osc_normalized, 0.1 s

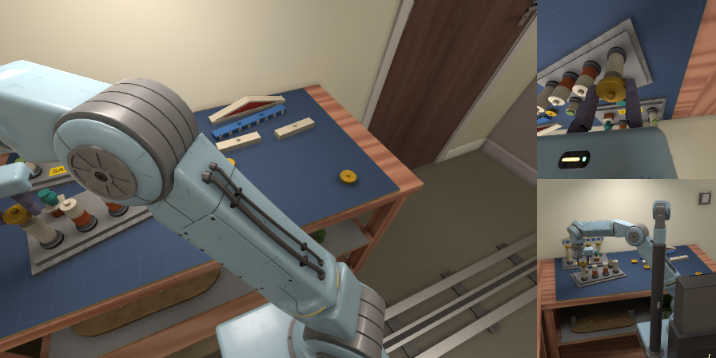R 409 476 133, 0 0 -100, 0 100 0, 38. Base. Camera 12 155 505, 61 -25 -75, -39 -92 0

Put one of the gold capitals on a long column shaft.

[-0.001, -0.002, -0.020, 0.000, 0.000, 0.000, 0.28, 0.000, 0.000, 0.000]
